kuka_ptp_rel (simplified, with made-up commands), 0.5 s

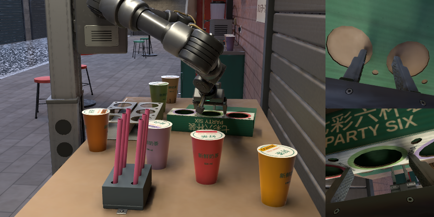R joints 62 41 -99 112 -23 -19 67, 458 -73 85, 24 66 -71, -94 34 0, 98. L joints 74 28 -104 88 -68 -14 40, 506 220 22, 1 1 -100, 94 -33 0, 46. Torso joints 779. Base. Camera 144 -1583 469, 8 97 -24, 100 -8 0

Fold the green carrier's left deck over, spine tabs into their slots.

R: PTP_REL {A1 -0.02, A2 -0.45, A3 -1.12, A4 -1.23, A5 1.41, A6 0.66, A7 -0.77}
R: GRIP(98.5)
L: PTP_REL {A1 -0.78, A2 -0.58, A3 -0.32, A4 -1.80, A5 0.93, A6 0.04, A7 -1.19}
SET_torso({t1 -1.2})
